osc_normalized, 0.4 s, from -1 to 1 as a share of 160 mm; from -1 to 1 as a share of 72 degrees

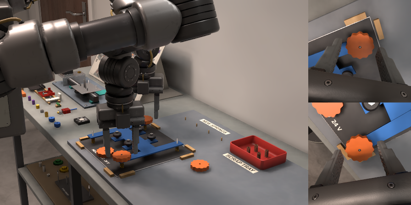R 367 -102 926, 0 0 -100, 98 -18 0, 58. L 511 91 927, 0 0 -100, 89 -45 0, 58. Camera 15 -1104 1456, 38 86 -36, 91 -41 -1

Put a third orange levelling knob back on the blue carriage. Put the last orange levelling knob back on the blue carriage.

[0.349, -0.150, 0.093, 0.000, 0.000, 0.432, -0.05, -0.298, -0.205, 0.092, -0.002, -0.001, 0.549, -0.06]
